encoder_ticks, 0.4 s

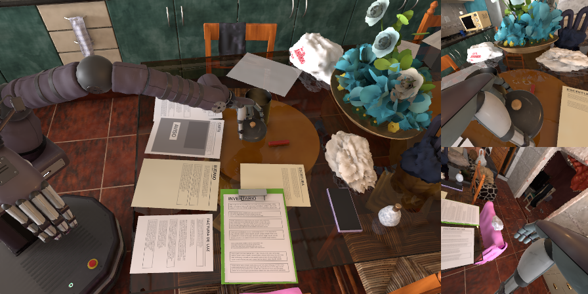R joints -33 20 14 99 -53 59 67, 562 49 417, 0 0 -100, 100 0 0, 114, tips 15 -24 137, 21 109 141, 4 109 141, -13 110 136, -28 111 118. L joints 13 54 -49 67 29 15 35, 614 728 96, 41 -6 -91, -14 -99 0, 71, tips 15 16 140, 14 -104 141, 7 -36 67, -9 -35 58, -23 -35 52. Torso joints 518. Camera 1023 10 968, -39 51 -77, 79 61 0
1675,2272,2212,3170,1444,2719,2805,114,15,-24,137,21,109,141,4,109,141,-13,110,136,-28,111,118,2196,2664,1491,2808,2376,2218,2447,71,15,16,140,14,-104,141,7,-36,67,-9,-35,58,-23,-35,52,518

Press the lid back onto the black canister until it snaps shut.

1675,2273,2212,3169,1444,2720,2805,114,15,-24,137,21,109,141,4,109,141,-13,110,136,-28,111,118,2219,2605,1464,2738,2338,2331,2460,56,16,-21,143,16,-62,139,7,-38,66,-9,-37,58,-23,-36,52,518
